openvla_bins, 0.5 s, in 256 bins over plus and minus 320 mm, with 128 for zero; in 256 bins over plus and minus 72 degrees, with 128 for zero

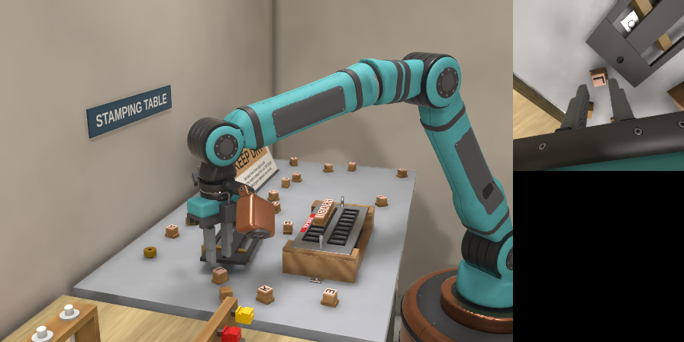R -74 161 1068, 1 96 29, 73 -20 66, 28. Camera 527, -1 -96 -29

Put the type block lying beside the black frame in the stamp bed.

128 140 131 128 128 128 64
